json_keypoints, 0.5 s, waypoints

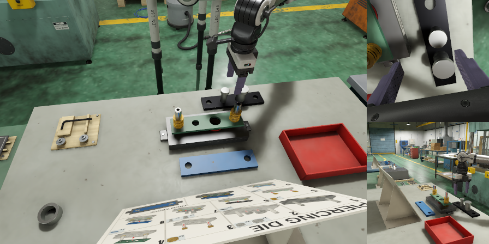R 671 74 118, 0 0 -100, -100 1 0, 74. Base. Camera 1161 -161 568, -61 9 -78, 15 99 -1
{"arm": {"points": [671.4, 73.3, 238.1, 717.8, 73.4, 117.9, 623.9, 74.0, 118.3]}, "base": [0.0, 0.0, 0.000]}

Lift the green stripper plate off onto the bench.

{"arm": {"points": [744.4, -6.5, 269.3, 790.8, -6.3, 149.1, 696.9, -5.7, 149.5]}, "base": [-0.1, 0.0, 0.000]}
